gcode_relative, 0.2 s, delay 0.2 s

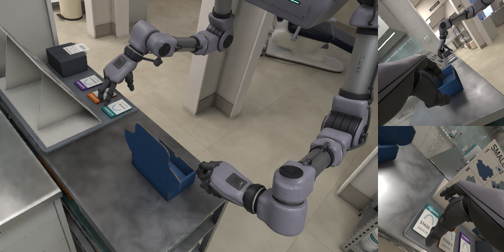R 385 -288 85, 2 -13 -99, 100 7 1, 96, tips 15 -12 123, 26 105 125, 5 106 125, -11 40 66, -27 38 59. L 411 166 98, 2 -50 -87, -3 87 -50, 44, tips 15 -17 125, 23 -76 125, 5 -76 125, -11 -40 66, -27 -38 59. Base. Camera 815 372 697, -58 -45 -68, -71 69 15

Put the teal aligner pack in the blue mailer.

T1 G91 G1 X0.4 Y-0.9 Z-3.6 A0.0 B0.0 C0.0 S95.7
T2 G91 G1 X0.0 Y0.0 Z0.0 A0.0 B0.0 C0.0 S43.4
